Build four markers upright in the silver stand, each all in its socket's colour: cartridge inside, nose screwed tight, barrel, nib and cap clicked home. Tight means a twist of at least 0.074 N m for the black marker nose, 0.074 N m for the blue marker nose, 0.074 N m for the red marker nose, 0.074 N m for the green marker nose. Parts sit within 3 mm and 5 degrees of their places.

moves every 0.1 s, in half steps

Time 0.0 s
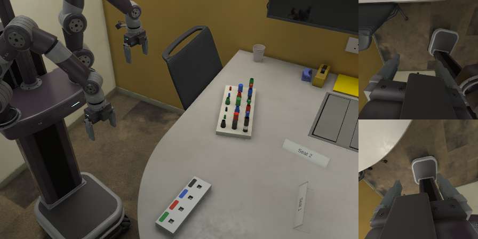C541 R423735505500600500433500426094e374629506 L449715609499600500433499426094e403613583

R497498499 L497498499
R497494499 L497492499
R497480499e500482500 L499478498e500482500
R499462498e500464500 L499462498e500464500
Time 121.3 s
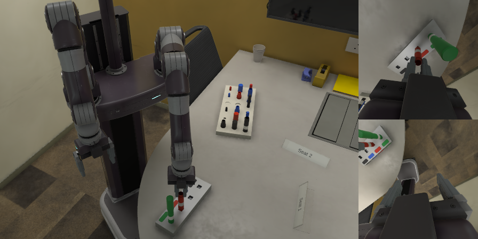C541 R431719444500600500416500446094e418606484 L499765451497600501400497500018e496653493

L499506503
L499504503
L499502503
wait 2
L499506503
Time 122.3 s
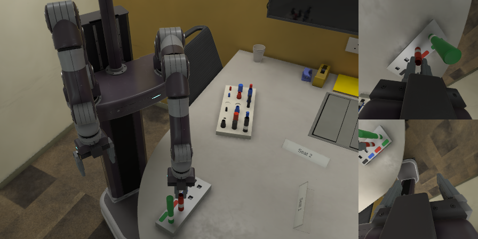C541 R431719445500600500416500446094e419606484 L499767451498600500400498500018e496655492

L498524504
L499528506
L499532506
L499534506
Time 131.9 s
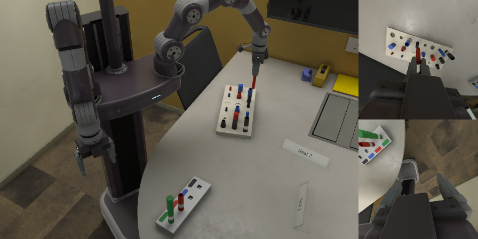C541 R431719445499600500416500446094e419606484 L589737603500600501487501401012e545630587

L475500384498518501500
L472500384498518501500
L471498385497516499500
L468498384497516499500
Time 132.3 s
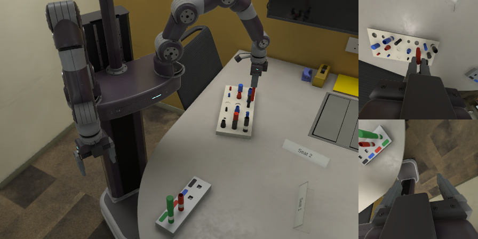C541 R431719445499600500416500446094e419606484 L584737579500600501476501403012e542625574

L463498385498518501500
L460500387498518501500
L458500388498518501500
L457500389497518499500
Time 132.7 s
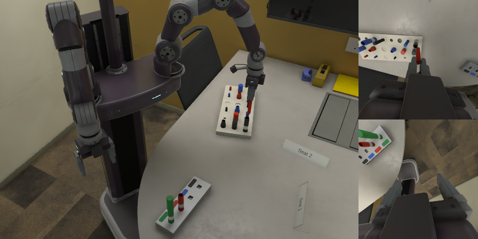C541 R431719445499600500416500446094e419606484 L576737556500600501463501407012e539622561

L455498390497518499500
L451498391498518501500
L447500393498518501500
L446500394498516501500
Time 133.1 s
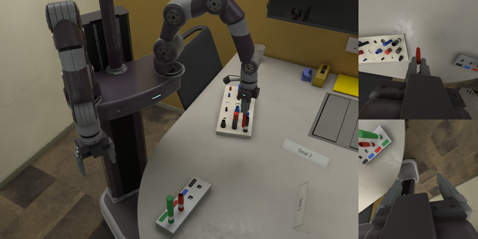C541 R431719445500600500416500446094e419606484 L566737534501600501452501412012e533620548

L444498395498516501500
L440498396497518502500
L436500398497518502500
L436500401498518501500
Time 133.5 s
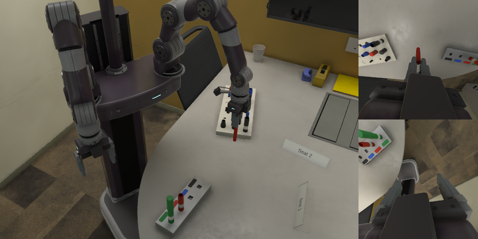C541 R431719445500600500416500446094e419606484 L554737512500600501442501419012e527620536

L434500402498518501500
L430500403497518502500
L426498405497516502500
L426498408498516501500
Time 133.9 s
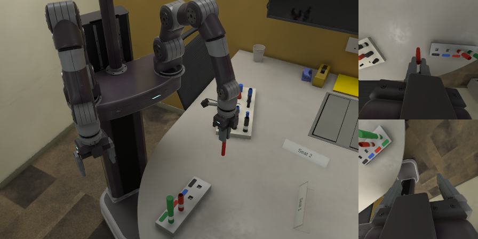C541 R431719445500600500416500446094e419606484 L539737492500600501432501427012e519621525

L425500410498518501500
L421500411498518501500
L419500412498518501500
L419500415498518501500
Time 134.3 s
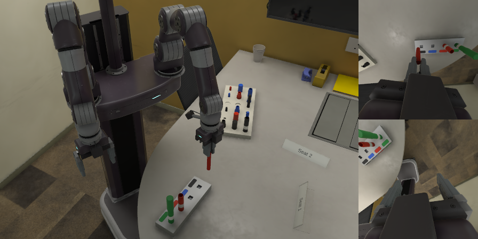C541 R431719445500600500416500446094e419606484 L524737474501600501423501436012e509624514

L415500417498516501500
L415500420497512502500
L414502423497508502500
L424506433
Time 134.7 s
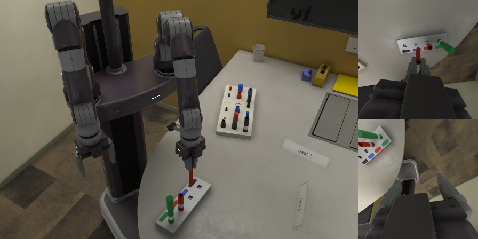C541 R431719444500600500416500446094e419606484 L506737457501600501419501442012e499629506

L437512449
L459516467
L479516483
L491510494
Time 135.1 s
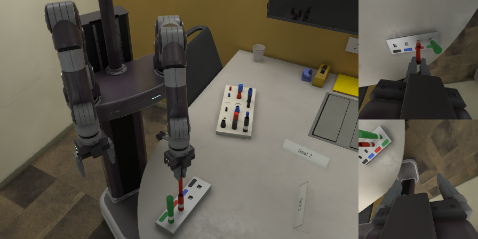C541 R431719444500600500416500446094e419606484 L499741451500600500419500442012e494635501

L498504501500502500500
hold
L501498502500500500500
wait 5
L502498506
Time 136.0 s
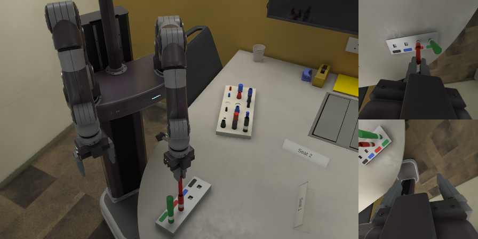C541 R431719444500600500416500446094e418606484 L499741451500600500418500442012e494635500

hold
hold
hold
L501500502
L503504501499500503500
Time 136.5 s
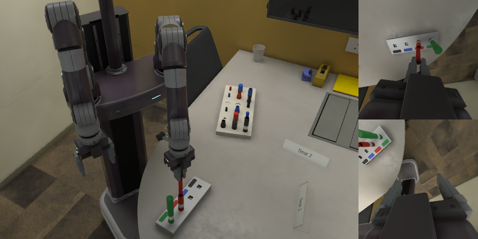C541 R431719444500600500416500446094e418606484 L499741451500600500418500442012e494635500

L503508501
L503510501
L501510502
L501510502
